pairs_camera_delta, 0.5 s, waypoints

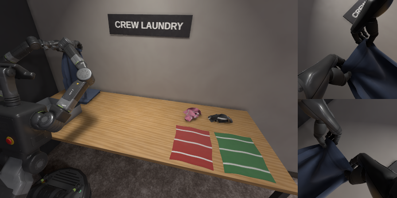R -609 -407 1162, 6 34 94, -24 -91 35, 0, tips 16 48 120, 18 62 126, 3 59 125, -13 54 122, -28 55 109. L -738 -420 1188, 19 36 91, -55 81 -20, 1, tips 18 -46 121, 23 -63 126, 4 -60 125, -13 -55 121, -27 -57 109. Base. Camera 733, 2 -87 -50

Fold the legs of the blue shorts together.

R: position x=+2 y=+1 z=-1 rotation rx=+0.1 ry=+0.0 rz=+0.1 thumb thumb_x=+3 thumb_y=+22 thumb_z=-13 index index_x=+1 index_y=-22 index_z=-9 middle middle_x=+1 middle_y=-9 middle_z=-4 ring ring_x=+0 ring_y=-1 ring_z=+0 little little_x=+0 little_y=+0 little_z=+0 | L: position x=+1 y=+0 z=+0 rotation rx=+0.0 ry=-0.2 rz=+0.1 grip=-1 thumb thumb_x=+1 thumb_y=-23 thumb_z=-13 index index_x=-3 index_y=+22 index_z=-9 middle middle_x=+1 middle_y=+9 middle_z=-4 ring ring_x=+0 ring_y=+0 ring_z=+0 | base forward=+0 left=-1 turn_left=+0.0
